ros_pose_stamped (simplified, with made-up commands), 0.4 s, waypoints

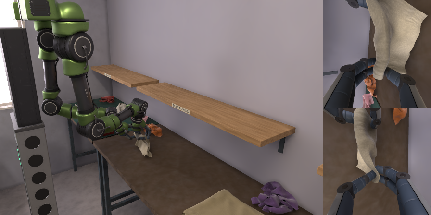R 504 -56 919, 53 13 -84, 85 0 53, 0, tips 0 -10 143, 12 3 145, -12 4 144. L 513 66 890, 87 -16 -47, -47 0 -88, 0, tips 0 7 143, 12 -9 146, -12 -9 145. Base. Camera -201 -1285 1607, 52 79 -33, 83 -55 0
right_pose: {position: {x: 0.5044, y: -0.0561, z: 0.9193}, orientation: {x: 0.665, y: 0.692, z: 0.238, w: 0.151}}
right_gripper: {position: 0.0000}
right_thumb: {thumb_x: 0.0000, thumb_y: -0.0100, thumb_z: 0.1428}
right_index: {index_x: 0.0115, index_y: 0.0031, index_z: 0.1450}
right_middle: {middle_x: -0.0115, middle_y: 0.0041, middle_z: 0.1442}
left_pose: {position: {x: 0.5126, y: 0.0656, z: 0.8897}, orientation: {x: -0.575, y: 0.634, z: -0.411, w: 0.313}}
left_gripper: {position: 0.0000}
left_thumb: {thumb_x: 0.0000, thumb_y: 0.0074, thumb_z: 0.1431}
left_index: {index_x: 0.0115, index_y: -0.0092, index_z: 0.1457}
left_middle: {middle_x: -0.0115, middle_y: -0.0092, middle_z: 0.1453}
base: {forward: 0.0000, left: 0.0000, turn_left: 0.000}

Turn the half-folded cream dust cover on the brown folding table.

right_pose: {position: {x: 0.4294, y: -0.0573, z: 0.8482}, orientation: {x: 0.641, y: 0.693, z: 0.300, w: 0.141}}
right_thumb: {thumb_x: 0.0000, thumb_y: -0.0033, thumb_z: 0.1399}
right_index: {index_x: 0.0115, index_y: -0.0034, index_z: 0.1424}
right_middle: {middle_x: -0.0115, middle_y: 0.0013, middle_z: 0.1428}
left_pose: {position: {x: 0.4534, y: 0.0652, z: 0.8332}, orientation: {x: -0.563, y: 0.656, z: -0.429, w: 0.260}}
left_thumb: {thumb_x: 0.0000, thumb_y: 0.0003, thumb_z: 0.1400}
left_index: {index_x: 0.0115, index_y: -0.0015, index_z: 0.1426}
left_middle: {middle_x: -0.0115, middle_y: -0.0038, middle_z: 0.1432}
base: {forward: -0.0001, left: 0.0000, turn_left: 0.000}
